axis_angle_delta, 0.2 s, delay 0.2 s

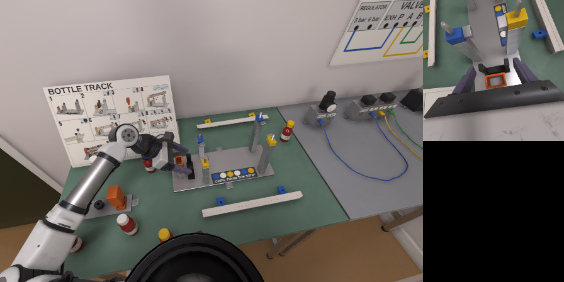R 646 -10 78, -1 -70 -71, -100 1 0, 82. Base. Camera 247 -17 626, 64 -14 -75, -21 -98 0

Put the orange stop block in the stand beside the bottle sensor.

position: -1.5 6.5 4.0; rotation: 1.00 0.00 0.00 10.1; gripper: 7.9
base: 0.0 0.0 0.0
